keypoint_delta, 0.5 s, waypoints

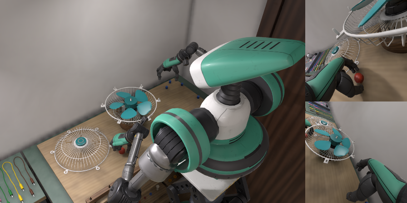R 120 926 1235, -1 100 -1, -98 -1 19, 76, tips 15 1 124, 24 92 125, 6 92 125, -10 40 66, -21 39 60. L -112 1121 889, 0 100 -1, 93 0 -36, 44, tips 15 -17 125, 24 -76 126, 6 -76 125, -10 -41 66, -21 -40 59. Base. Camera 1159, 2 67 75, 100 -4 0

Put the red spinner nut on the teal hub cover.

R500500500505501499496500501t500499500i500500500m500500500r500500500l500500499 L500511500504501499495501502t500500500i500500500m500500500r500500500l500500500 B500500500
